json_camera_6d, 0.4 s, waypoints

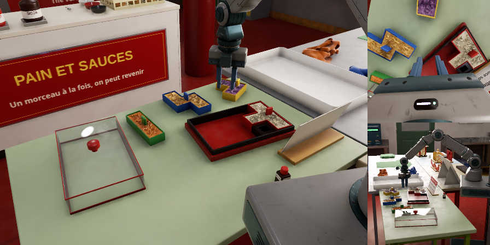R 137 -123 930, 2 83 55, 96 15 -25, 33. Base. Camera 536, -2 -83 -56
{"arm": {"position": [0.137, -0.123, 0.930], "rotation": [0.290, -0.533, 0.795, 0.957, 0.148, -0.249], "gripper": 0.033}, "base": [0.000, 0.000, 0.000]}

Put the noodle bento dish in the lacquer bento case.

{"arm": {"position": [0.053, -0.140, 0.965], "rotation": [-0.247, -0.531, 0.810, 0.969, -0.151, 0.196], "gripper": 0.033}, "base": [0.000, 0.000, 0.000]}
